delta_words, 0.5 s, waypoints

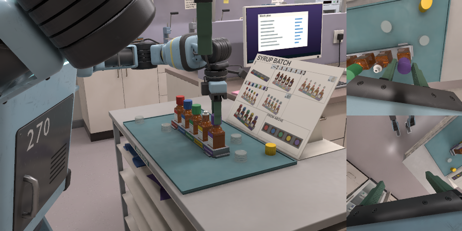R 49 56 554, 0 100 0, 9 0 100, 110. L 118 330 970, 0 100 -1, 2 -1 -100, 41. Base. Camera 457, -2 31 95, 100 5 0

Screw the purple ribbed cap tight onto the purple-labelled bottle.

R right 0 L right 0 cw 5 close 21 B500500500
